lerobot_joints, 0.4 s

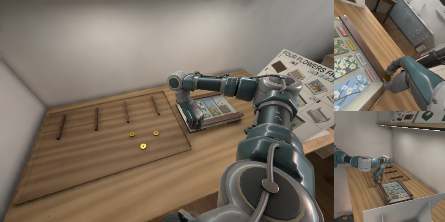R joints 75 76 -85 103 99 -115 -154, 347 -390 64, 0 0 -100, -100 -6 0, 23, tips 15 27 125, 24 65 126, 6 65 125, -10 40 66, -22 39 59. Torso joints 637. Base. Head -38 46. Camera 116 -54 559, 55 -42 -72, -61 -79 0
{"j1.pos": 75.0, "j2.pos": 76.0, "j3.pos": -85.4, "j4.pos": 102.7, "j5.pos": 99.4, "j6.pos": -115.1, "j7.pos": -154.3, "grip.pos": 24, "thumb_x.pos": 15.3, "thumb_y.pos": 27.2, "thumb_z.pos": 125.0, "index_x.pos": 23.7, "index_y.pos": 65.1, "index_z.pos": 125.6, "middle_x.pos": 6.4, "middle_y.pos": 65.1, "middle_z.pos": 125.5, "ring_x.pos": -9.9, "ring_y.pos": 39.9, "ring_z.pos": 66.1, "little_x.pos": -21.5, "little_y.pos": 39.3, "little_z.pos": 59.5, "t1.pos": 636.6, "forward.pos": 0.0, "left.pos": 0.0, "turn_left.pos": 0.0, "pan.pos": -37.9, "tilt.pos": 46.1}

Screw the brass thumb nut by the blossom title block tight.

{"j1.pos": 74.8, "j2.pos": 75.9, "j3.pos": -85.4, "j4.pos": 102.5, "j5.pos": 99.2, "j6.pos": -115.2, "j7.pos": -154.6, "grip.pos": 6, "thumb_x.pos": 15.4, "thumb_y.pos": 27.2, "thumb_z.pos": 124.8, "index_x.pos": 23.9, "index_y.pos": 61.6, "index_z.pos": 124.9, "middle_x.pos": 6.5, "middle_y.pos": 56.2, "middle_z.pos": 124.6, "ring_x.pos": -9.9, "ring_y.pos": 40.0, "ring_z.pos": 65.7, "little_x.pos": -21.0, "little_y.pos": 39.1, "little_z.pos": 59.6, "t1.pos": 636.5, "forward.pos": 0.1, "left.pos": 0.0, "turn_left.pos": 0.0, "pan.pos": -37.9, "tilt.pos": 46.1}
